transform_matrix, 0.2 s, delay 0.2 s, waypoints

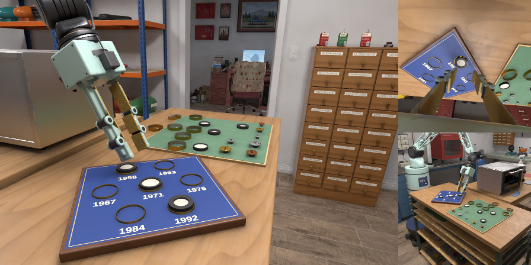R 766 66 938, 0 -46 -89, 100 -3 2, 53. Base. Camera 291 -255 1155, 90 29 -31, 32 -95 2
matrix: 0.035 0.999 -0.001 0.766 0.888 -0.032 -0.458 0.066 -0.458 0.015 -0.889 0.938; gripper: 0.053
base: 0.000 0.000 0.000

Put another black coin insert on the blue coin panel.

matrix: -0.150 0.985 0.080 0.860 0.888 0.170 -0.427 0.026 -0.434 0.007 -0.901 0.943; gripper: 0.057
